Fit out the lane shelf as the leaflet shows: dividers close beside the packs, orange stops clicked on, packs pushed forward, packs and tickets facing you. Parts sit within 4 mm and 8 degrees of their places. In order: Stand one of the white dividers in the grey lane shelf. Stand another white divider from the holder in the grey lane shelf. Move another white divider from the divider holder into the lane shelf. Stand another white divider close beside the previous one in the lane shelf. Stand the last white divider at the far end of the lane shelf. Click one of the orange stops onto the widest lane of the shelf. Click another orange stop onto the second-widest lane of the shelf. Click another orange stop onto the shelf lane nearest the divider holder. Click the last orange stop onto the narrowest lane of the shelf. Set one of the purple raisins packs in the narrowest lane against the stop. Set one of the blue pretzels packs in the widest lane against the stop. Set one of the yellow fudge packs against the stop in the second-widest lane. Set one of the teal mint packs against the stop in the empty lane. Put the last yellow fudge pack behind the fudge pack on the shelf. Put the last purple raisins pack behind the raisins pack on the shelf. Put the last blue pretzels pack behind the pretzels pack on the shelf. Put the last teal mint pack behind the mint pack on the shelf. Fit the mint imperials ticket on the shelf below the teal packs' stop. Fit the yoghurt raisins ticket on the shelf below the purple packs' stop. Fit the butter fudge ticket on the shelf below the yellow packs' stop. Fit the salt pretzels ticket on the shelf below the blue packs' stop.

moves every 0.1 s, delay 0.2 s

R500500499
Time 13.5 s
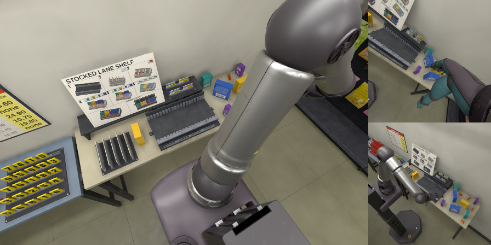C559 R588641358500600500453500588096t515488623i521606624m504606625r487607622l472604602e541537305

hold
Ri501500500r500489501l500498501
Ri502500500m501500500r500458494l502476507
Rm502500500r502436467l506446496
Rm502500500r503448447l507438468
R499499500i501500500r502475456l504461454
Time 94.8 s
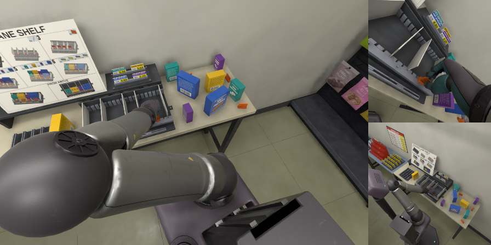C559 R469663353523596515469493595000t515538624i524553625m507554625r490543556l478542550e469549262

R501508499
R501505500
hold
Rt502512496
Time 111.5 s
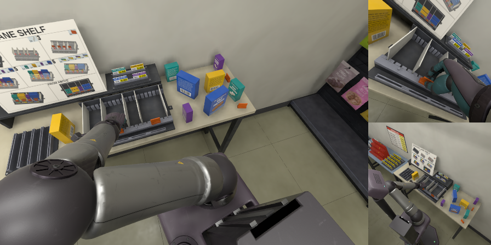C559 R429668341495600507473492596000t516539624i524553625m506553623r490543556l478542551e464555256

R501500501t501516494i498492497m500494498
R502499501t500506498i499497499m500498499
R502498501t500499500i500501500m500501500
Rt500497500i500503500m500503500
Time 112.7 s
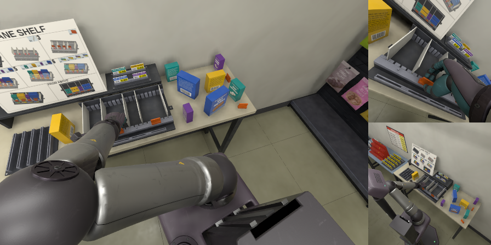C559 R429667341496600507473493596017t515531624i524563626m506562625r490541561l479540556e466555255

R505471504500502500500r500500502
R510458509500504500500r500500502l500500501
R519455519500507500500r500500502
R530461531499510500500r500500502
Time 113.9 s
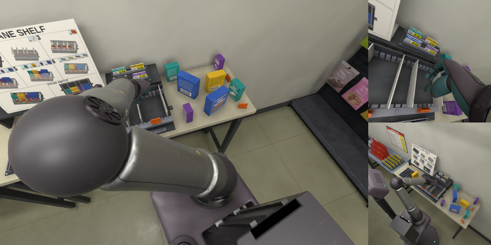C559 R456648370499600506505494600017t515531624i523563625m506562625r490540566l479539560e475544269

R550498549500517500500
R551498547500517500500
R553498545500517500500
R555498543500517500500
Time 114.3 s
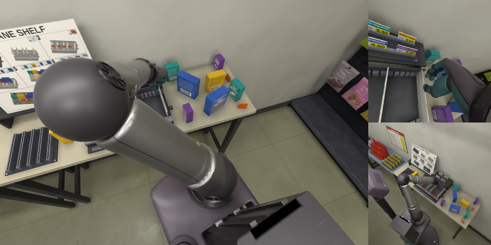C559 R473648387500600505525496597017t515531624i523563625m506562625r490540566l479539560e472545284

R557498541500518500500
R558498538499518500500
R559498536499519500500
R561498534499519500500
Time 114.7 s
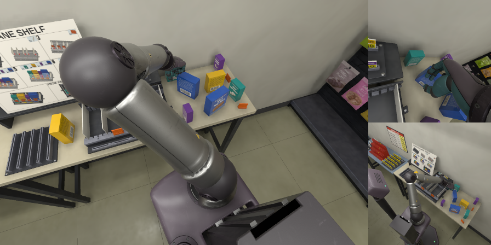C559 R491647402501600504544496590017t515531624i523563625m506562625r490540566l479539560e472548298

R562498531500519500500
R564498528500519500500
R565498525500519501500
R566498523500520501500
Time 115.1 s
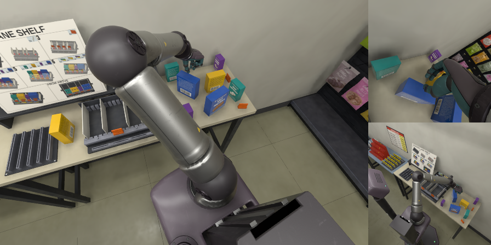C559 R512647414501600502563498577017t515531624i523563625m506562625r490540566l479539560e474553313

R566498522500520501500
R567498521499520500500
R566499521499519500500
R566503521500519500500
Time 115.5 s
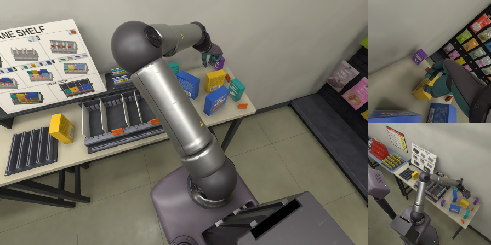C559 R534646422501600501580499560017t515531624i523563625m506562625r490540566l479539560e479559327

R561514519500518500500
R553530516500515501500
R539544512500511501500
R523552507500507500500
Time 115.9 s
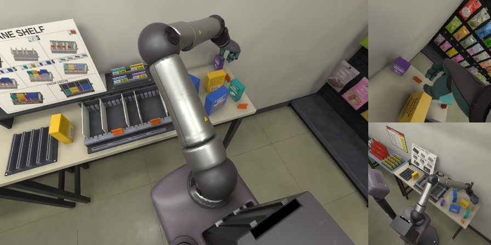C559 R556649429500600500591500541017t515531624i523563625m506562625r490540566l479539560e487567341

R510549503
R503539500
R501525499
hold
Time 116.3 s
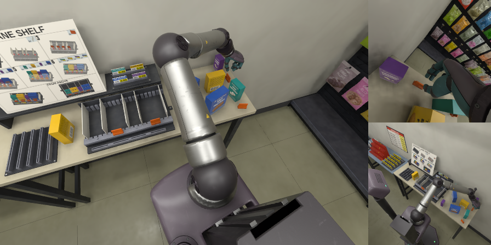C559 R564666432500600499594500533017t515531624i523563625m506562625r490540566l479539560e493580351

hold
hold
hold
hold
hold
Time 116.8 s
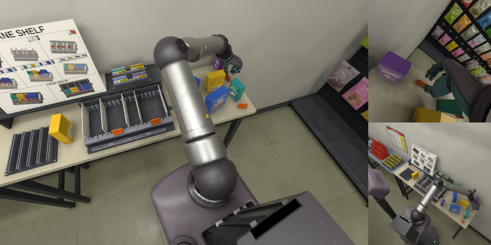C559 R564671432500600500594500533017t515531624i523563625m506562625r490540566l479539560e493583353

R500499498
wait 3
R500507499
R500515499
R500521499
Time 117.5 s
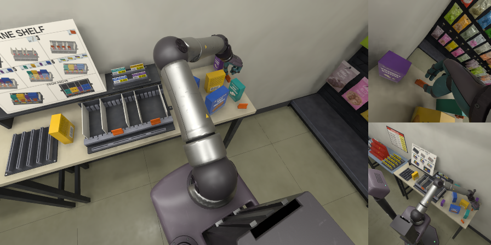C559 R564671432500600500594500533017t515531624i523563625m506562625r490540566l479539560e492583353

R500520499t500504500i500495500m500495500
R501513499501501500500
R500507499t500504500i500494500m500495500
Rt500504500i500494500m500495500
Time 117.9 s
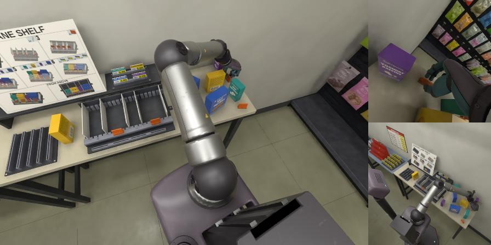C559 R564677432500600500594500533013t515532624i523561626m506560625r490540566l479539560e493586354

R500500499t500504500i500494500m500495500
Rt500504500i500494500m500495500
Rt499500500i500498500m500499500
Rt500505498i499497498m500498498r500500499l500500499
